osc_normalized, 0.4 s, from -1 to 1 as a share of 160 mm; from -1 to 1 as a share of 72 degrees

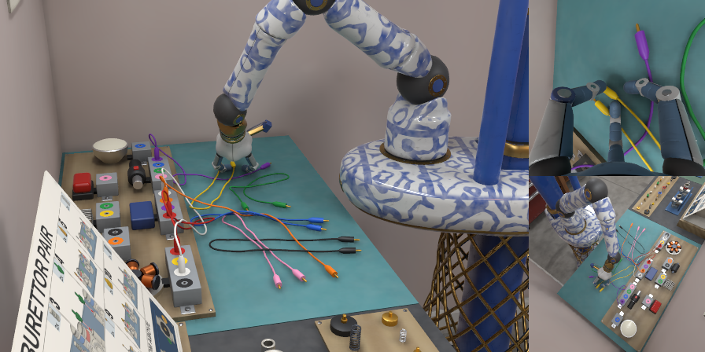R 480 -119 835, 0 -61 -79, -1 79 -61, 30, tips 0 -26 147, 21 8 143, -19 7 143. Base. Camera 351 1390 1476, 4 -91 -41, -100 -4 1

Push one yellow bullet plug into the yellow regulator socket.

[0.000, 0.000, 0.000, 0.000, 0.000, 0.000, 0.52, 0.000, 0.000, 0.000, -0.022, 0.019, 0.025, 0.018, 0.044, 0.010, 0.000, 0.000, 0.000]
